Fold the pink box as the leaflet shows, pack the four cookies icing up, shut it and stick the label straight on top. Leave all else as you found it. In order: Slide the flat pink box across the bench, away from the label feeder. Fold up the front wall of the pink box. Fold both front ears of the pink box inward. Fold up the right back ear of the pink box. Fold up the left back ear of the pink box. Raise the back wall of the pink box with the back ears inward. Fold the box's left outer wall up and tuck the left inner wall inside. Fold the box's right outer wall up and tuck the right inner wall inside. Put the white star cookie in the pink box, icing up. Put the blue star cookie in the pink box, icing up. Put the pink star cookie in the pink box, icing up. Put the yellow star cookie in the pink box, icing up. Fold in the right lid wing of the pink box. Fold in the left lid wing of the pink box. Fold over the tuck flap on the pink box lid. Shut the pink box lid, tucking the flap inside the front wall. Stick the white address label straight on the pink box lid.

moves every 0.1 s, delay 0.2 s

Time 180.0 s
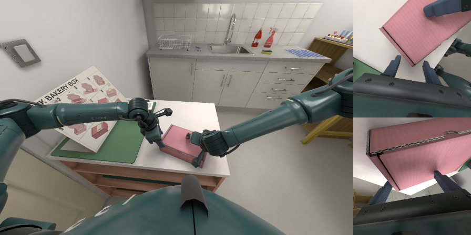C543 R526619335495580560406477524110e590531301 L484616334525596514522509403058e399554305 E506543

hold
L497502499
L493505499
L492511499
L494516499
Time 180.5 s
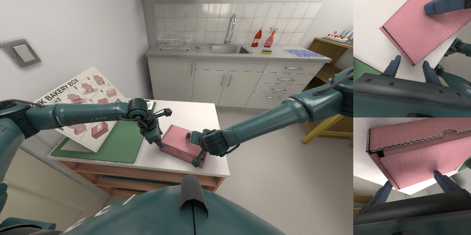C543 R526618335496580560406477524110e590531301 L482617334525596514522509403058e397555304 E506543

L497523499
L500526500
R500502501 L501523501
R500504501 L501517501
R500505500 L502511501
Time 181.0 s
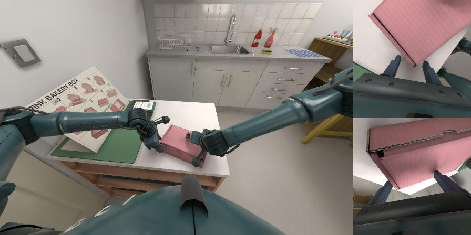C543 R526618335495580560406477524110e590531301 L481627334525596514522509403058e397558303 E506543

R500505500 L503507501
R500505500 L503505501
R500506500 L503504502
R500506499
R500506498 L501501501
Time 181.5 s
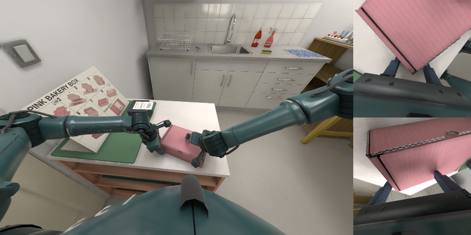C543 R526620335495580560406476524110e590532302 L482632335525596514522509403058e399562304 E506543

R499505496
R499505495
R499505495
R499505496
R499505496
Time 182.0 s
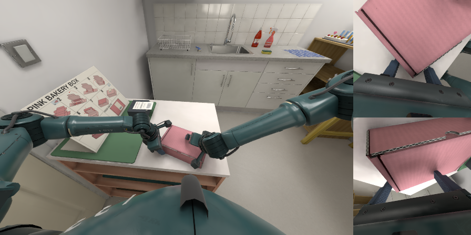C543 R526620335495579561406475524110e590533301 L482633335525596514522509403058e400562304 E506543

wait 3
R500504497
R500503497
R500502498
R499501498
R499500498
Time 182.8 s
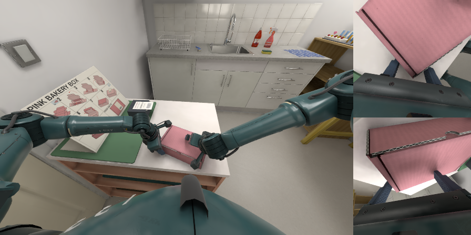C543 R526620334495579561406475525110e590533302 L482633334525596514521509403058e400562304 E506543

hold
R500499499
R500498499
R500497499
hold
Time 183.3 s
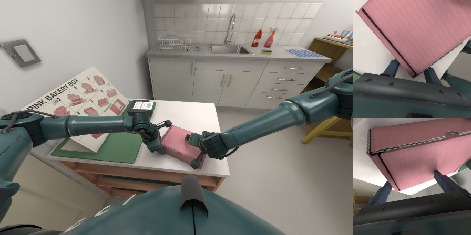C543 R526619333496580560406476525110e590532301 L482633334525596514521509403058e400562303 E506543

hold
hold
R499500501
R498500502 L501500499
R497500502
R497500501 L502500499
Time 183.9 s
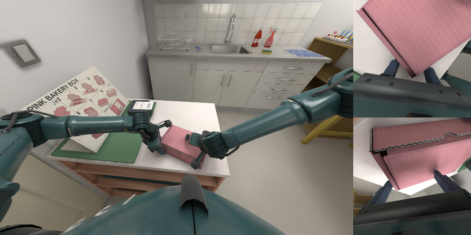C543 R525619333496580560406477524110e590531302 L482632335525596514522509403058e400562304 E506543

hold
hold
R499500502498499501500 L503498499498500501500
R500498504495499502500 L503495499496500502500
R501497505494499503500 L503492500494500502500
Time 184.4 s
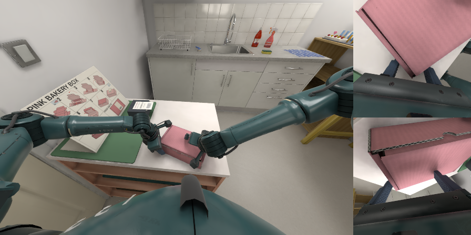C543 R525618334496580560406477524110e589531302 L482632335524596514522509403058e400562304 E506543

R500497505494498504500 L503491501493500502500
R500497506492498505500 L503490501492499503500
R501496507491498505500 L503489500491499503500e512491510
R502496508490498505500e513499493 L504488501490499504500
R502496508489498505500e511501494 L504487502490499504500
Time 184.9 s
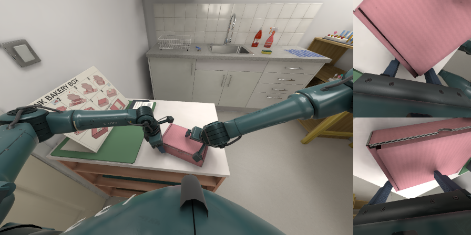C543 R526617336491586550406476525110e593528299 L483629335519598504524499403058e403560307 E506543

R502497508489498506500 L504488502489499504500
R501497508489498506500 L503488502489499504500
R501497508489498505500 L503488503489499504500
R501498508490498505500 L504488503490499504500
R501499505494499504500 L503492501493499502500
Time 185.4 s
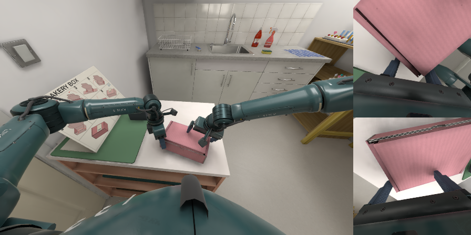C543 R527616340482593532408473527110e597527297 L484623336511598486528483405058e411556312 E506543

hold
R498499499
hold
hold
R497501496505500498500 L500505498506501498500
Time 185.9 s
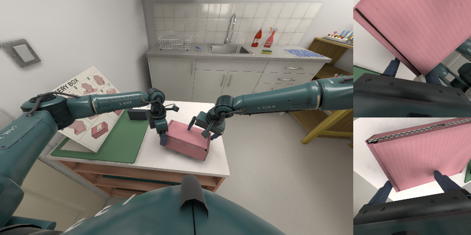C543 R528615343478595524408471528110e598528296 L484620336508597476530475408058e415555314 E506543

R496502493510499496500 L499511496511500496500
R494502491513499495500 L499514494513500494500
R495503491513500495500 L499513495513500494500
R495504491513500495500 L500513496513500494500
R495504491513500496500 L500513496513500494500
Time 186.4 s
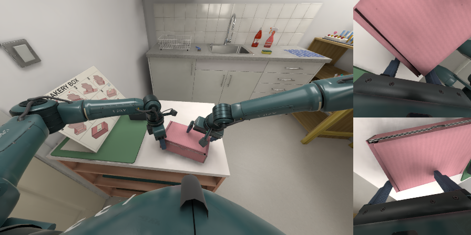C543 R527616340484591539406474523110e596526297 L483625334514599493529489405058e408557310 E506543

R495504492512500496500e492508506 L500512497511501495500
R495504493510500497500 L501510498510501496500
R496504494508500497500 L501509499509500496500
R497503495507499498500 L501507499507500496496
R497503496504499499500 L501504500504501497500
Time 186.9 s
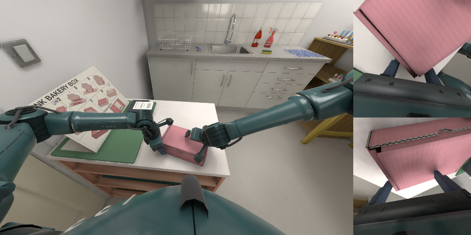C543 R525618336491582556405477519110e592530300 L483632333521597513529506404058e401561305 E506543

R497502498 L501502501502501499494
hold
R496501499 L503501502
L503500502500501500500
R496501500498498501500 L503499502499500500500
